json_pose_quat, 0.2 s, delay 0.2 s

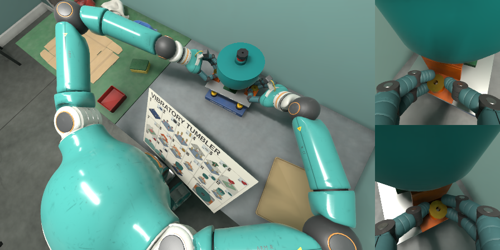R 638 -61 130, 28 71 -65, 96 -17 23, 17, tips 0 -19 145, 12 14 145, -12 18 146. L 593 104 131, 57 -49 -66, -77 -59 -22, 15, tips 0 17 145, 12 -11 144, -12 -19 147. Base. Camera 247 -178 728, 16 31 -94, 72 -69 -10
{"right": {"position": [0.638, -0.061, 0.130], "rotation": [0.179, -0.666, -0.617, -0.379], "gripper": 0.017, "thumb": [0.000, -0.019, 0.145], "index": [0.012, 0.014, 0.145], "middle": [-0.012, 0.018, 0.146]}, "left": {"position": [0.593, 0.104, 0.131], "rotation": [0.086, 0.796, -0.443, 0.403], "gripper": 0.015, "thumb": [0.000, 0.017, 0.145], "index": [0.012, -0.011, 0.144], "middle": [-0.012, -0.019, 0.147]}, "base": [0.000, 0.000, 0.000]}

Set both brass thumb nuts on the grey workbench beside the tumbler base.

{"right": {"position": [0.639, -0.060, 0.134], "rotation": [0.194, -0.641, -0.644, -0.370], "gripper": 0.001, "thumb": [0.000, -0.009, 0.142], "index": [0.012, 0.013, 0.145], "middle": [-0.012, 0.010, 0.144]}, "left": {"position": [0.595, 0.103, 0.136], "rotation": [0.070, 0.814, -0.411, 0.406], "gripper": 0.001, "thumb": [0.000, 0.009, 0.141], "middle": [-0.012, -0.007, 0.143]}}
